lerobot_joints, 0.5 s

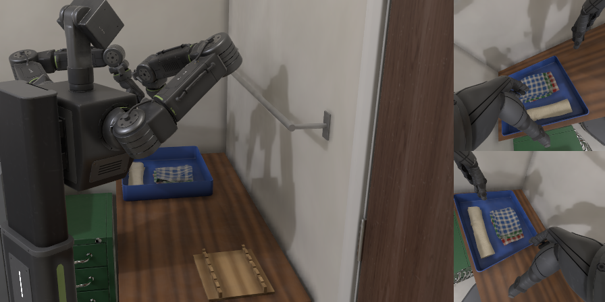R joints 124 8 -102 113 97 -69 112, 367 97 275, -29 18 -94, 95 -6 -31, 81, tips 13 -11 103, 18 85 105, 3 89 105, -11 90 103, -24 88 86. L joints 134 77 -121 123 103 -75 30, 401 274 274, -34 -6 -94, -90 30 31, 81, tips 12 11 103, 18 -89 104, 3 -90 106, -11 -90 102, -23 -85 87. Torso joints 700. Base. Camera -683 -1242 781, 68 66 -33, 70 -71 2
{"right_j1.pos": 123.6, "right_j2.pos": 8.3, "right_j3.pos": -102.2, "right_j4.pos": 113.3, "right_j5.pos": 97.0, "right_j6.pos": -69.4, "right_j7.pos": 112.0, "right_grip.pos": 100, "right_thumb_x.pos": 12.6, "right_thumb_y.pos": -10.6, "right_thumb_z.pos": 103.2, "right_index_x.pos": 17.7, "right_index_y.pos": 85.3, "right_index_z.pos": 105.5, "right_middle_x.pos": 3.3, "right_middle_y.pos": 89.3, "right_middle_z.pos": 105.1, "right_ring_x.pos": -10.9, "right_ring_y.pos": 89.6, "right_ring_z.pos": 102.6, "right_little_x.pos": -23.8, "right_little_y.pos": 88.0, "right_little_z.pos": 85.7, "left_j1.pos": 134.1, "left_j2.pos": 77.3, "left_j3.pos": -120.6, "left_j4.pos": 123.1, "left_j5.pos": 102.7, "left_j6.pos": -74.8, "left_j7.pos": 30.1, "left_grip.pos": 100, "left_thumb_x.pos": 12.4, "left_thumb_y.pos": 10.8, "left_thumb_z.pos": 103.1, "left_index_x.pos": 17.8, "left_index_y.pos": -89.2, "left_index_z.pos": 104.1, "left_middle_x.pos": 3.1, "left_middle_y.pos": -89.5, "left_middle_z.pos": 105.5, "left_ring_x.pos": -11.0, "left_ring_y.pos": -90.0, "left_ring_z.pos": 102.5, "left_little_x.pos": -23.0, "left_little_y.pos": -85.2, "left_little_z.pos": 87.2, "t1.pos": 700.1, "forward.pos": 0.0, "left.pos": 0.0, "turn_left.pos": 0.0}

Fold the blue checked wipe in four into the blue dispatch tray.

{"done": true}
